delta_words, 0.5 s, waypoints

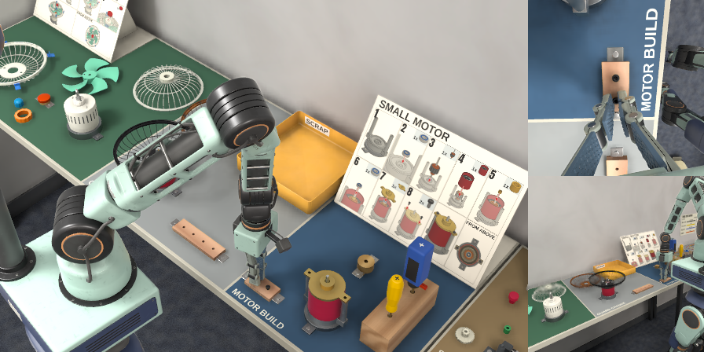R -32 1385 1094, -1 100 -1, -47 -1 -88, 9. Base. Camera 1418, -1 70 72, 100 1 0

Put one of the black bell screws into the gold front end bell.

R right 17 up 50 near 11 tipaway 0 close 9 B500500500
